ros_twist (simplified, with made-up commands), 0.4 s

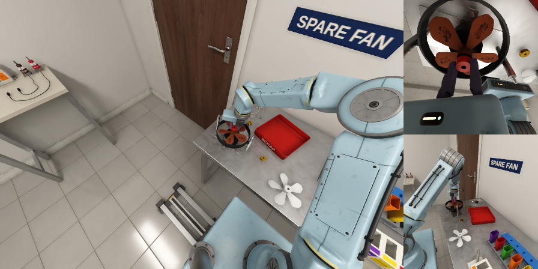R 413 385 110, 0 -1 -100, 47 -88 0, 25. Camera -7 233 661, 42 38 -83, 67 -74 0

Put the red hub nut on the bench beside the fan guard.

twist: {linear: {x: 0.006, y: 0.000, z: 0.001}, angular: {x: 0.00, y: -0.01, z: 0.46}}
gripper: {position: 0.000}
